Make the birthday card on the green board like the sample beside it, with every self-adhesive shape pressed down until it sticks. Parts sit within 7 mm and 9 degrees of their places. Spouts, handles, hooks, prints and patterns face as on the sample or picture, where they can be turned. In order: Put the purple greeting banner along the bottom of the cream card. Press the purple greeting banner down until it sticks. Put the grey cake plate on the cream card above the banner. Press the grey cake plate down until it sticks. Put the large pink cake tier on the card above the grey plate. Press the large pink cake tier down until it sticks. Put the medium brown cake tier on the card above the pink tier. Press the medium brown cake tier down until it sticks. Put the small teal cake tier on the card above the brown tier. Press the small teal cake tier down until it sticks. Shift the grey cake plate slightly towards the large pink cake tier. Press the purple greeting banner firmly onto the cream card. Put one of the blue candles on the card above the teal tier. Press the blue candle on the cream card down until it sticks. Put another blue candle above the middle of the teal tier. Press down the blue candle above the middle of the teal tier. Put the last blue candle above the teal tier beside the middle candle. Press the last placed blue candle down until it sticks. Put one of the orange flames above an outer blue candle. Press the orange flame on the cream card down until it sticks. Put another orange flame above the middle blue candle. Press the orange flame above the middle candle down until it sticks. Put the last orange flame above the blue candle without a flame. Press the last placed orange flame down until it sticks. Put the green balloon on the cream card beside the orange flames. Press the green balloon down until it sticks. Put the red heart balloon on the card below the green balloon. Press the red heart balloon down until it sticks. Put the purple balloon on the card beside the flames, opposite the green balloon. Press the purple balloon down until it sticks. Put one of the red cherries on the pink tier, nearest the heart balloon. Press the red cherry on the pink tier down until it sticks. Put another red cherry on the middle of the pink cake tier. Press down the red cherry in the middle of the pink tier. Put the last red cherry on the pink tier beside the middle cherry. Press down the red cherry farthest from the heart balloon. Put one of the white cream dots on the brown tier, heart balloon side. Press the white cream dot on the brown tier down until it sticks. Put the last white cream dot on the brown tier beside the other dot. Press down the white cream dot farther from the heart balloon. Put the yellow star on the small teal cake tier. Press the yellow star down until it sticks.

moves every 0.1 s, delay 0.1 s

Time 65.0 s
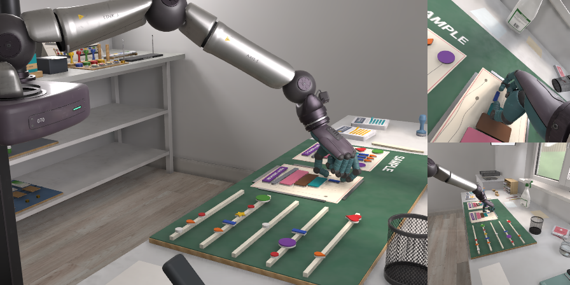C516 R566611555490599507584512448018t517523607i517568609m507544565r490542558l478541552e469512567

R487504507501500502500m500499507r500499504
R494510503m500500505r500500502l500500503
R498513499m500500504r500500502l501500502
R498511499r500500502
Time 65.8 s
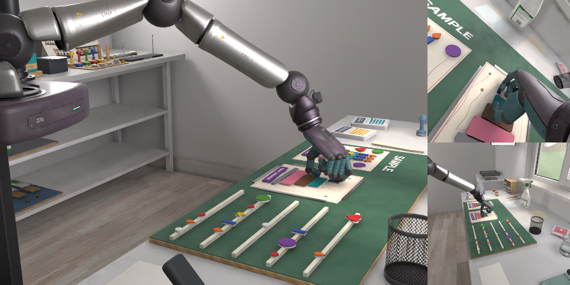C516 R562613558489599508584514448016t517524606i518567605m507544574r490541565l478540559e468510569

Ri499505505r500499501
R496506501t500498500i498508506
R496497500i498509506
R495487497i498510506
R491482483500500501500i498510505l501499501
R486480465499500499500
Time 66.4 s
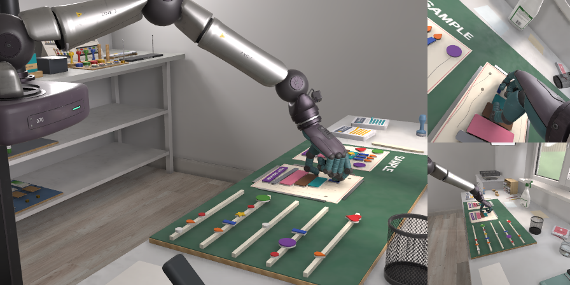C516 R561611558488599508584514448020t517523606i517571609m507544574r490540566l478540559e467509569

R480483447499500498500i501499499
R476489437498500497500i501495497
R474494431498500497500
R474497428498500497500i501497498
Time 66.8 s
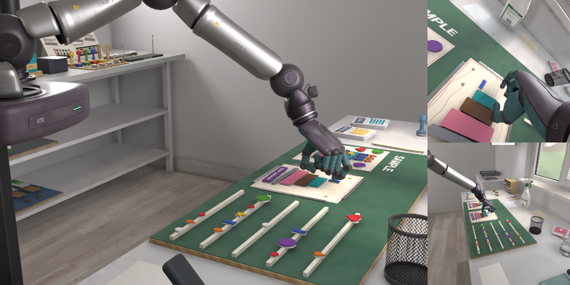C516 R556607545489599507584513448022t517522606i516575610m507544574r490540566l479539560e466499565

R473498428498500497500i500498499
R473499427498500497500
R473499428498500497500
R473499427498500497500
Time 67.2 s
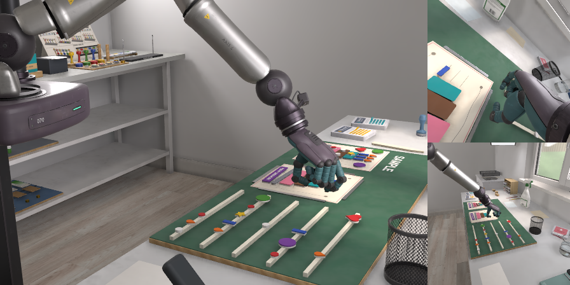C516 R549606523493600505585509448020t517522606i517572608m507544574r490540566l479539560e467491554

R473499428498500497500
R473500429498500497500
R476502435498500497500
R478506443498500497500
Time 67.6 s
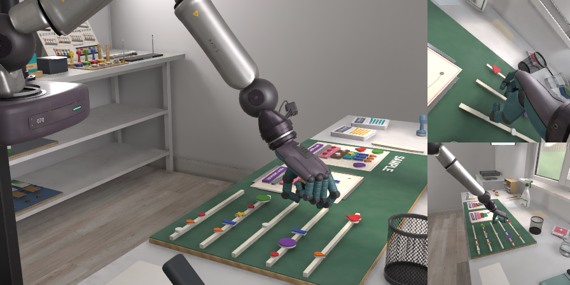C516 R540606498496600502585504448020t517522606i517571608m507544574r490540566l479539560e467484532

R484510458499500497500
R489514472499500497500
R494513485
R497510494
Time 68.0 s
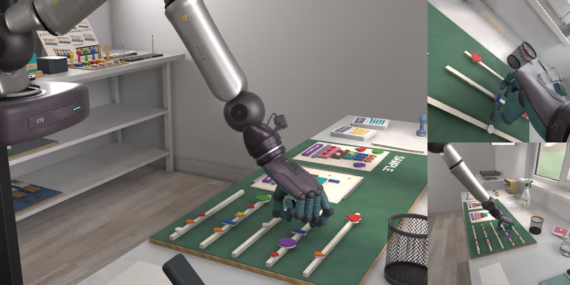C516 R535609484499600501585501448020t517522606i517571608m507544574r490540566l479539560e468485522

hold
hold
hold
R499500499
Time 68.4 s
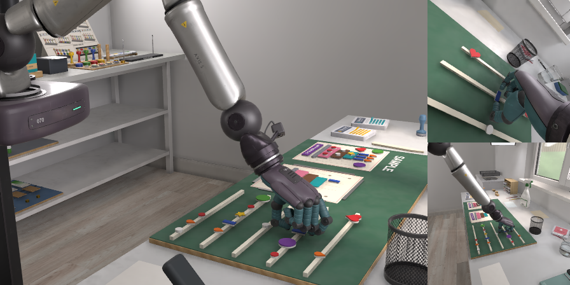C516 R535611484500600500585500448020t517522606i517571608m507544574r490540566l479539560e468486521

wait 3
Rt500504500i500495500
R500498499
Ri500495500
Rt501503500i501495500
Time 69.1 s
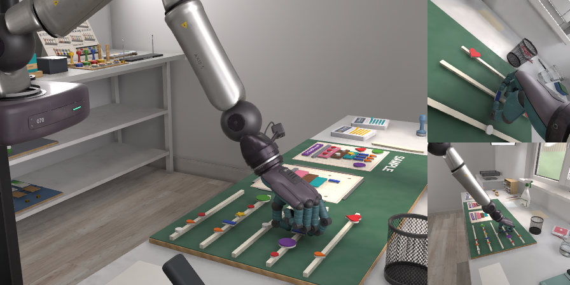C516 R535612483500600500585500448016t517525606i517568608m507544574r490540566l479539560e468486521

Ri501495500
Rt500497500i501495500
Ri500497500
Rt500502499i500498499m500500499l500500499
